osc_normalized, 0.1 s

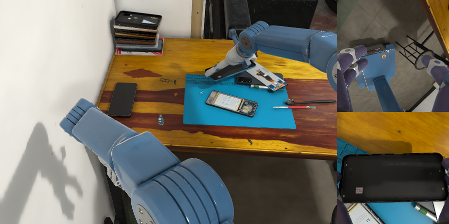R 799 -426 822, 50 -23 -83, -26 -96 11, 126, tips 0 -89 136, 12 81 141, -12 89 137. L 638 73 851, -13 -42 -90, -6 -90 43, 87, tips 0 56 146, 12 -49 147, -12 -49 147. Camera 220 331 1533, 54 -45 -71, -65 -76 -1

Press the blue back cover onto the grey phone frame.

[-0.072, 0.074, 0.049, 0.006, 0.062, 0.223, -1.00, 0.000, 0.000, 0.000, 0.000, 0.000, 0.000, 0.000, 0.000, 0.000, -0.016, -0.151, 0.001, -0.136, 0.024, 0.005, -0.10, 0.000, -0.018, 0.000, 0.000, 0.021, 0.000, 0.000, 0.021, 0.000]
